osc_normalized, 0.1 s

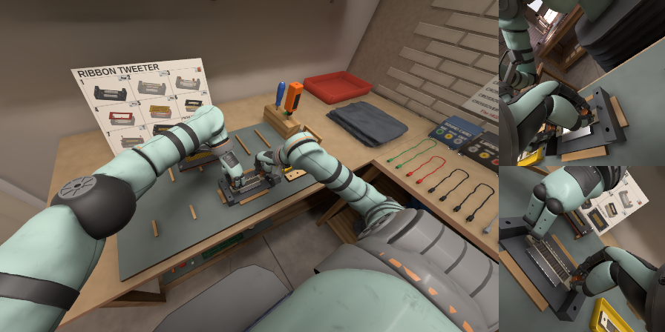R 392 -286 67, 0 0 -100, 99 14 0, 9, tips 13 28 104, 18 49 105, 3 49 106. L 396 -178 66, 0 0 -100, 95 31 0, 9, tips 13 -28 104, 18 -50 106, 3 -49 105. Base. Camera 133 -45 515, 52 -37 -77, -51 -86 7

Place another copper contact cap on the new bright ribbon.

[0.001, 0.001, -0.012, 0.000, 0.000, 0.000, 1.00, 0.000, 0.000, 0.000, 0.000, 0.000, 0.000, 0.000, 0.000, 0.000, 0.001, 0.001, -0.013, 0.000, 0.000, 0.000, 0.99, 0.000, 0.000, 0.000, 0.000, 0.000, 0.000, 0.000, 0.000, 0.000, 0.000, 0.000, 0.000]
